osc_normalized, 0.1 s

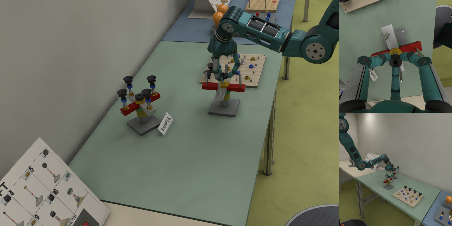R 515 114 149, 0 0 -100, -96 26 0, 26, tips 0 -21 152, 18 10 152, -20 11 152. Base. Camera -313 989 877, 65 -48 -59, -66 -74 -12

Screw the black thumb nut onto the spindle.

[0.001, 0.001, -0.020, 0.000, 0.000, 0.000, 0.85, 0.000, 0.000, 0.000, 0.000, 0.000, 0.000, 0.000, 0.000, 0.000, 0.000, 0.000, 0.000]
